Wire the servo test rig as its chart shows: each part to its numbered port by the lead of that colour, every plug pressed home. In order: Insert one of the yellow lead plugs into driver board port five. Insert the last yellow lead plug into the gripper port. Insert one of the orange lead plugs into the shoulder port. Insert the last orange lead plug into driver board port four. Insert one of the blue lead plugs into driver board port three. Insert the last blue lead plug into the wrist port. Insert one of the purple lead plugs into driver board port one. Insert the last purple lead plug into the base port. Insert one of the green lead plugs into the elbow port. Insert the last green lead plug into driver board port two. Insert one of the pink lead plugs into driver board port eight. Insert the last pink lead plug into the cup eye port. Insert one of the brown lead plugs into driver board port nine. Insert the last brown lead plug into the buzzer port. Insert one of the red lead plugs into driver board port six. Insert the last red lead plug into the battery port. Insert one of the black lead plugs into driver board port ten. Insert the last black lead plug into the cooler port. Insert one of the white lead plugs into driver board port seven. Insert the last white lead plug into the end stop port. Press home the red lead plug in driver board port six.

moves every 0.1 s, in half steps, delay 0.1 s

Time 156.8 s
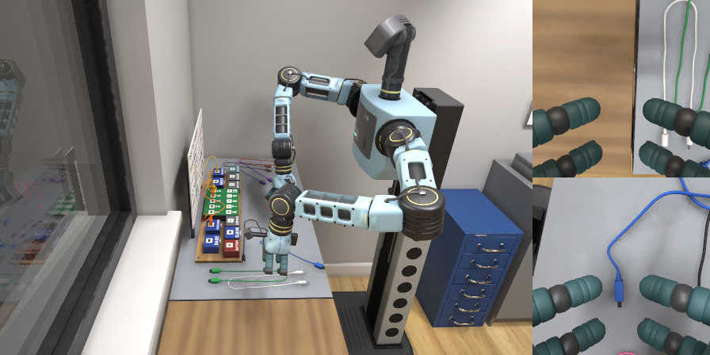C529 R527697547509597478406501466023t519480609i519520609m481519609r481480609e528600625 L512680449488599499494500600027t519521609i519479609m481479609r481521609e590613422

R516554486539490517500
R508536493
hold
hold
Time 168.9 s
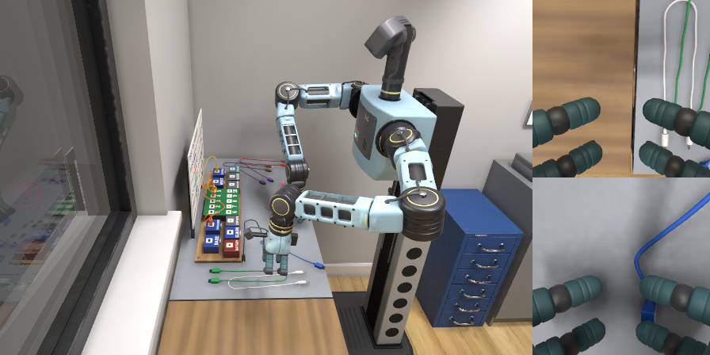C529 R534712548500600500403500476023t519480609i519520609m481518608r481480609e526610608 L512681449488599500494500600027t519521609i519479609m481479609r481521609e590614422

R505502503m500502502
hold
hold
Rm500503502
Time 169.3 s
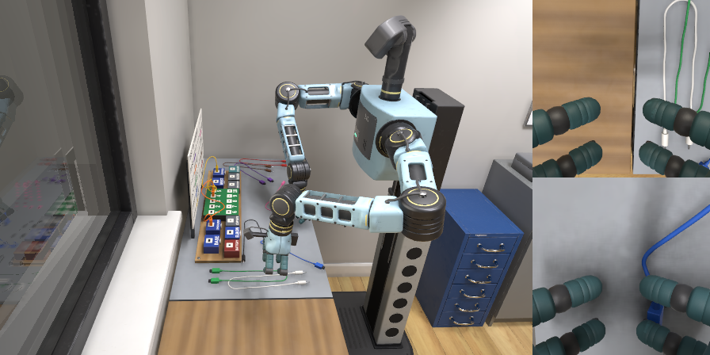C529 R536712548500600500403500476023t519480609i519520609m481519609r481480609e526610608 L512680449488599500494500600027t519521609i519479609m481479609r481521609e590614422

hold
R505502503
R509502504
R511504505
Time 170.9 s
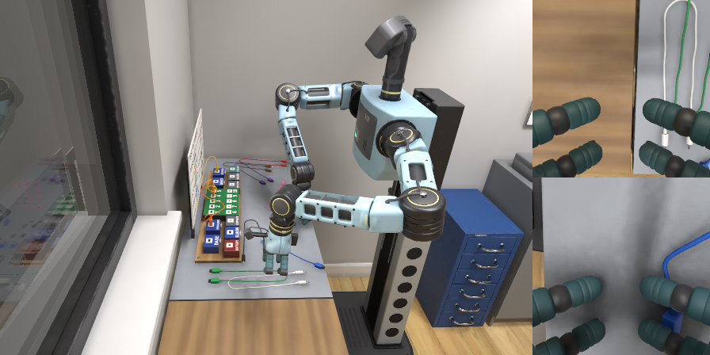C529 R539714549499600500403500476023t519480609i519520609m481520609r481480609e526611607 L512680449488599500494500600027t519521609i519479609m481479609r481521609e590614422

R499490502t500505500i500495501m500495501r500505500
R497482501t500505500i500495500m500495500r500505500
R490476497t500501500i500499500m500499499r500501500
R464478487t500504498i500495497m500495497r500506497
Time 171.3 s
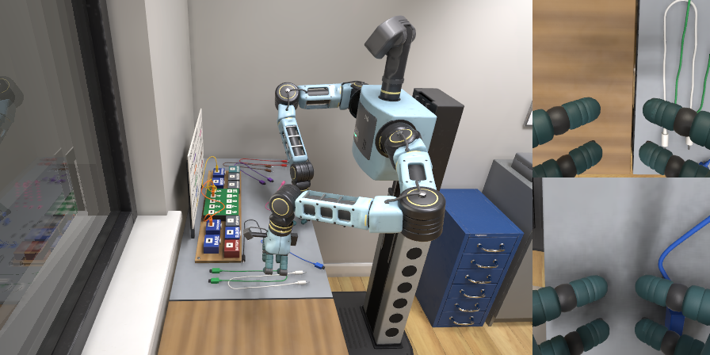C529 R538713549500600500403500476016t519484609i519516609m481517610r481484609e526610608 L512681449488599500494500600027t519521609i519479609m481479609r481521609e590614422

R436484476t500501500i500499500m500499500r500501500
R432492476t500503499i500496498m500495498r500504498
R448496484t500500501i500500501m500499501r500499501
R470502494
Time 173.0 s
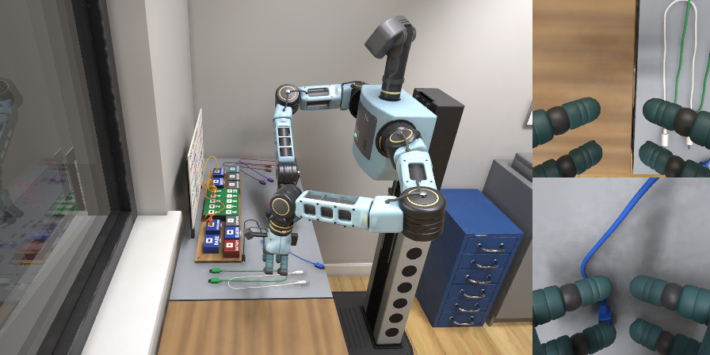C529 R525712544500600500403500476011t519487609i519513609m481514609r481489606e526612606 L512680449488599500494500600027t519521609i519479609m481479609r481521609e590614422

R517504506r500495505
R517504506r500494506
R515506505r500493506
R511506505r500492507
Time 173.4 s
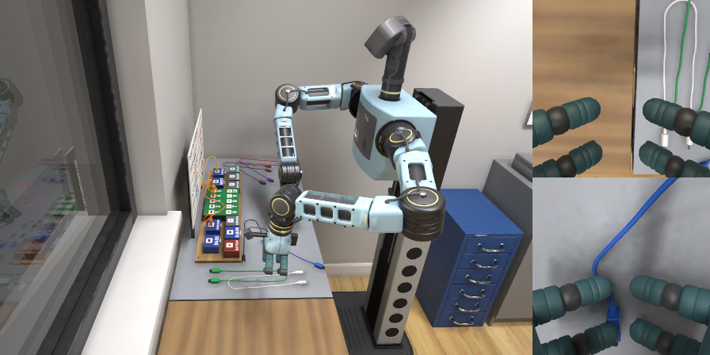C529 R528712545500600500403500476011t519487609i519513609m481514609r481490606e526612606 L512681449488599500494500600027t519521609i519479609m481479609r481521609e590614422

Rr500491508
Rr500491508
Rr500493507
Rr500501500
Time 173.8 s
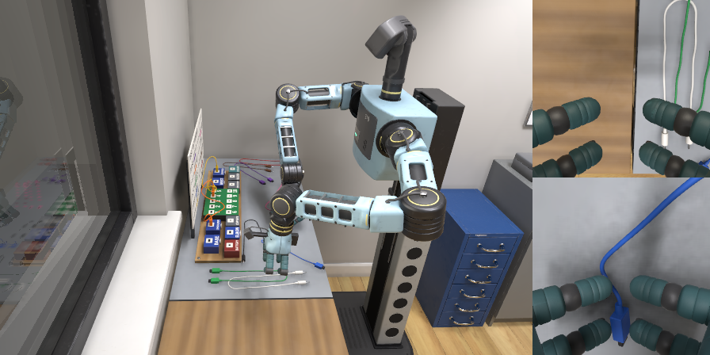C529 R529713545500600500403500476011t519487609i519513609m481514609r481483611e526612606 L512680449488599499494500600027t519521609i519479609m481479609r481521609e590614422

Rr500504497
Rt500498500i500502500m500502500r500503496
Rt500494500i500506500m500506500r500498497
hold
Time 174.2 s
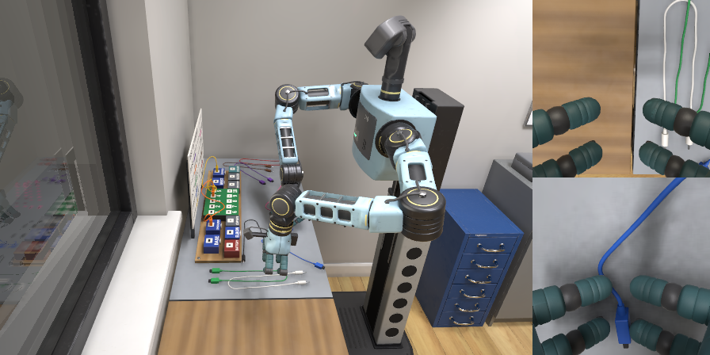C529 R529713545500600500403500476011t519486609i519514609m481514609r481484611e526612606 L512680449488599499494500600027t519521609i519479609m481479609r481521609e590614422

hold
Rr500498500
hold
hold
R504498502
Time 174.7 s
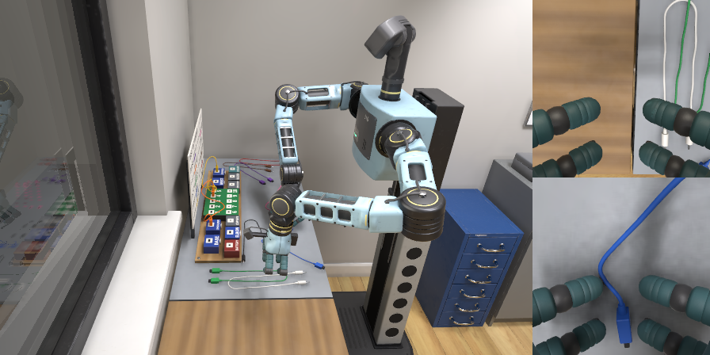C529 R529713545500600500403500476023t519481609i519519609m481520609r481481609e526612606 L512680449488599500494500600027t519521609i519479609m481479609r481521609e590614422

R502494501
R502486501
R501478503
R503466504e499476502
R501456503
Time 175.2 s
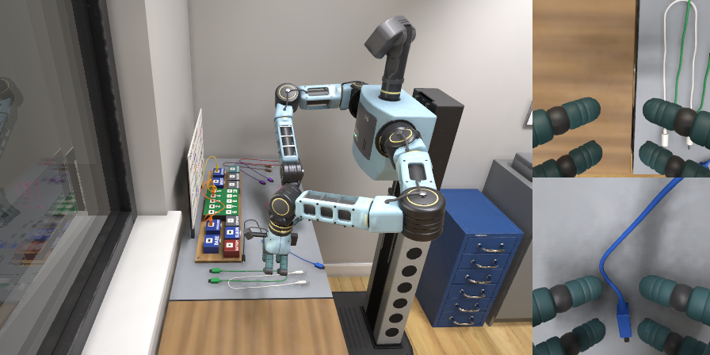C529 R529711545500600500403500476023t519481609i519519609m481520609r481481609e526610607 L512681449488599500494500600027t519521609i519479609m481479609r481521609e590614422

R502446501
R502444501
R504456502
R501476503
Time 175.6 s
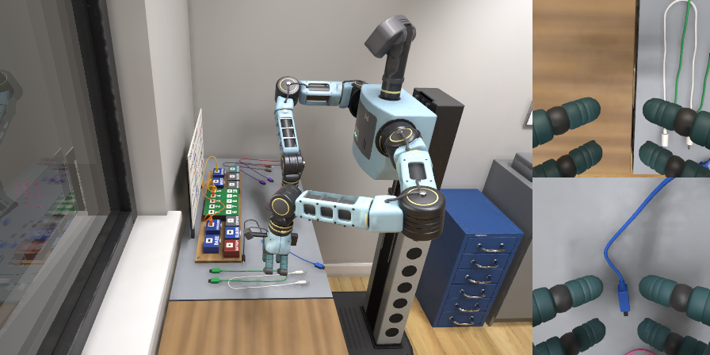C529 R529703545500600500403500476023t519481609i519519609m481520609r481480609e526605609 L512681449488599500494500600027t519521609i519479609m481479609r481521609e590613422

hold
hold
hold
R495486515491504500500 L501498521512498503500t500498500i500503500m500502500r500498500
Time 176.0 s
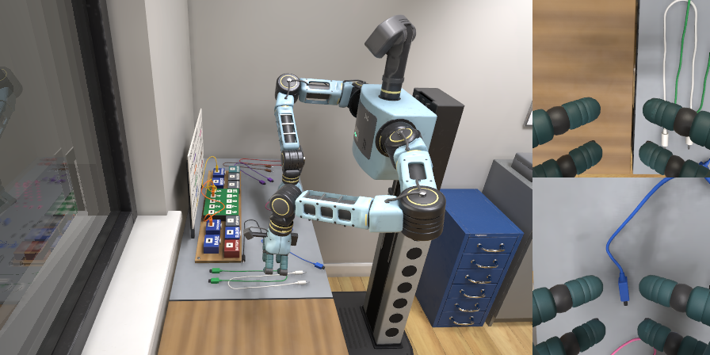C529 R529700545500600500403500476023t519481609i519519609m481520609r481480609e526603609 L512681449488599500494500600027t519521609i519479609m481479609r481521609e590613422

R490472526479508498500 L499500539523494507500t500498499i500503498m500503498r500497498
R481460531460512496500 L498500559540490508500t500494497i500509495m500509495r500491495
R478460527445516493500 L498502572554486508500t500498499i500503498m500503498r500497498
R474462521435518488500 L500504582563484504500t500495497i500508496m500508496r500492496
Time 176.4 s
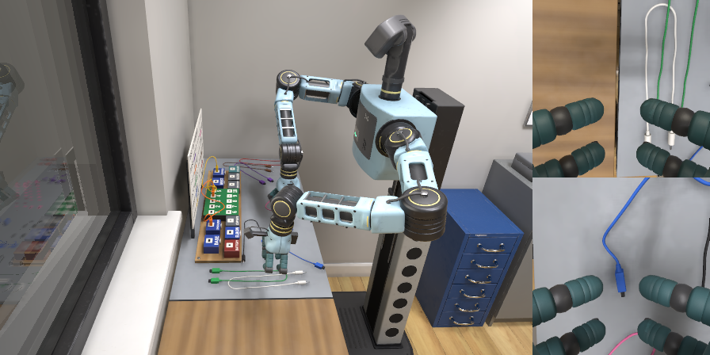C529 R526695548501599484402498481023t519481609i519519609m481520609r481480609e529601626 L511681456484598515490483598018t519518607i519484607m481483607r481516607e592613422

R476466517432520485500 L500508591566486497500t500501502i500497503m500498503r500503503
R474472516435520482500 L504514602561488481500
R473476514440518482500 L507520614551492465500
R471482515443520481500 L511524623530498448500
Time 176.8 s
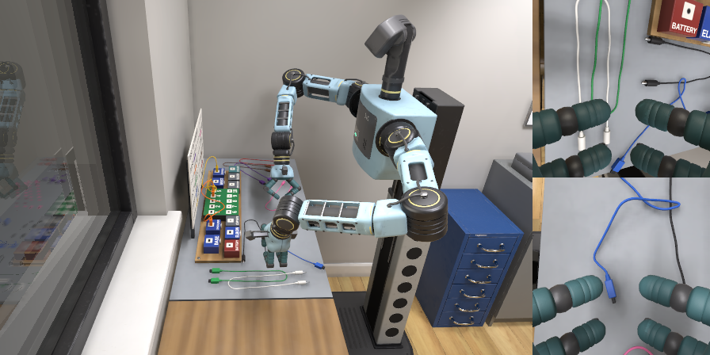C529 R523689550505587451400501492023t519481609i519519609m481520609r481480609e536607644 L511682471485588545482452586017t519517608i519484608m481484607r481516608e590615422

R472484516444522482500 L516526628508504442500e393554546
R472490517446534487500 L519526625482504445500e388542557
R474496516451544496500 L523526618464504456500
R479502516460554505500 L524524603451498476500
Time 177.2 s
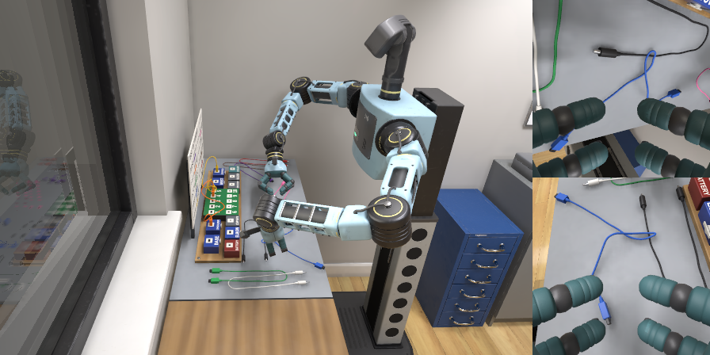C529 R517685552505565424401511503023t519481609i519519609m481520609r481480609e547618656 L514687493513583554465453581020t519518609i519482609m481483609r481518609e574624429

R486504511471556515500 L522524588446494496500
R493502505478554518500e498480504 L520520574446490516500
R496500503482548518500e478472490 L515520565448488528500
R496504505487546518500 L513520555452486539500
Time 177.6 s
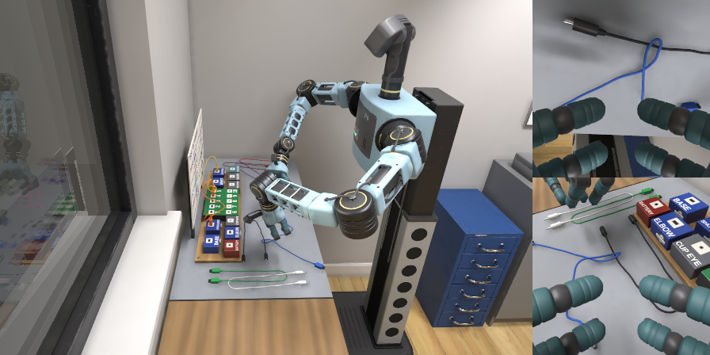C529 R513685554475547416406509533023t519481609i519519609m481520609r481480609e553620661 L518692509519595526460484590020t519518609i519482609m481483609r481518609e559627440

R497506507489548517500 L514522549456486545500
R498506508490550520500 L513524537466490542500
R498506508490554520500 L509526527476492531500
R499508506490556522500 L506520514487496518500
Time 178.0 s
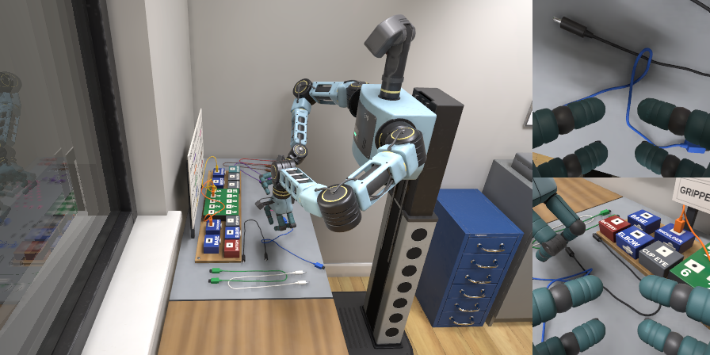C529 R511686555443535426421502562023t519481609i519519609m481520609r481480609e549622657 L519697518492600497454499589020t519518609i519482609m481483609r481518609e550630450

R500510504488556521500
R505510504489550517500
R505506503491540514500
R506504501494526508500
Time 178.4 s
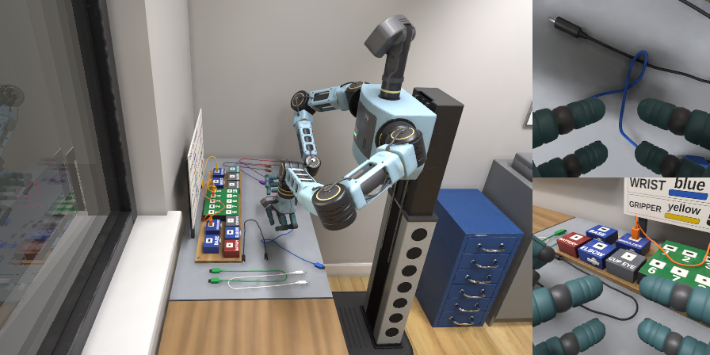C529 R510687557421524444442500581023t519481609i519519609m481520609r481480609e548632652 L520699519487599493453500588020t519518609i519482609m481483609r481518609e550630452

R504502500
hold
R501500498499500502500
hold
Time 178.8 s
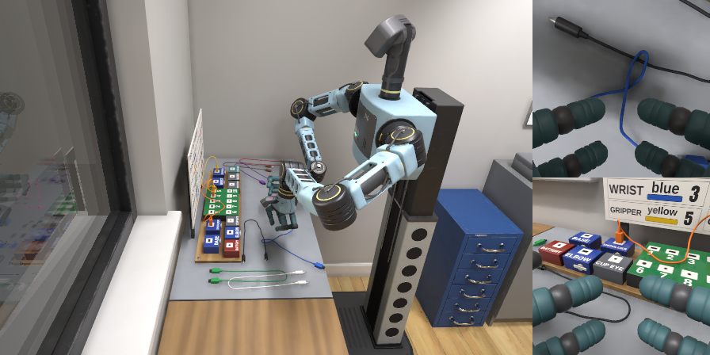C529 R510687558414520453452500588023t519481609i519519609m481520609r481480609e548637648 L520699519487599493453500588020t519518609i519482609m481483609r481518609e550630451

hold
R503498499
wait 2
L502500496
hold
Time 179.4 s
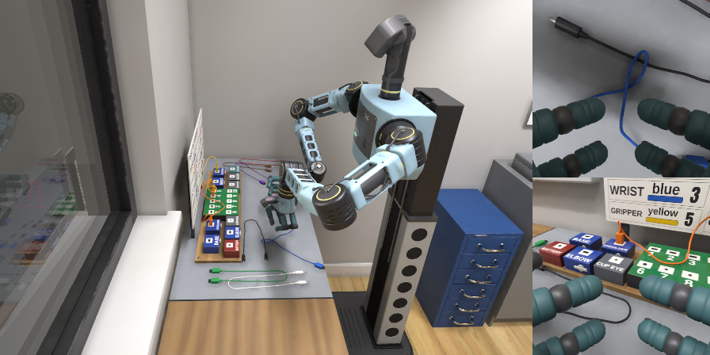C529 R510687557414520452451500587023t519481609i519519609m481520609r481480609e548637648 L520699519487599493453500588020t519518609i519482609m481483609r481518609e550630451

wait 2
R502500501
hold
L502506501
L500518500
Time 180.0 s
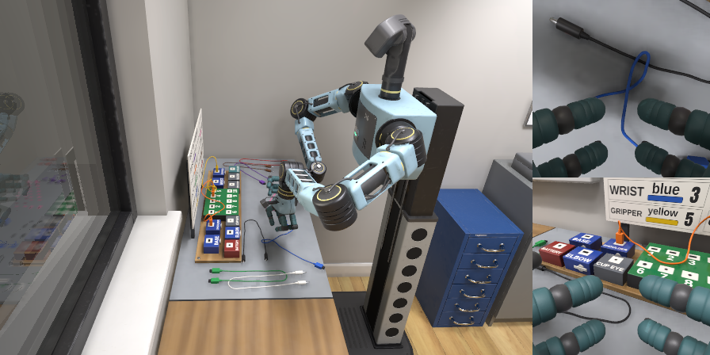C529 R510688557414520452451500587023t519481609i519519609m481520609r481480609e548637648 L520699519487599493453500588020t519518609i519482609m481483609r481518609e550630451

L498528499
L498532499500498500500
L498532499
L500532500
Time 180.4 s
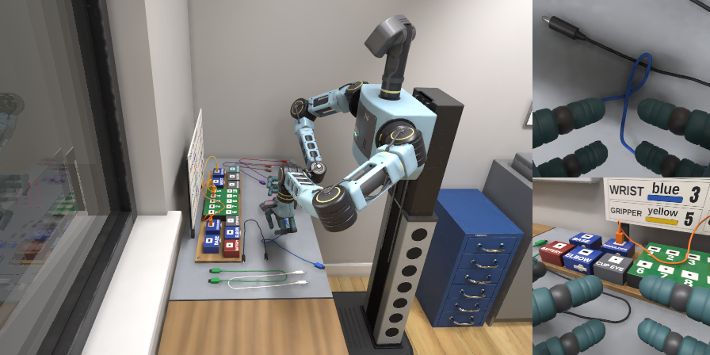C529 R510688558414520452451500587023t519481609i519519609m481520609r481480609e548637648 L519703519487599493453500588020t519518609i519482609m481483609r481518609e550632452

L502528501
L502520501
L501512498
hold
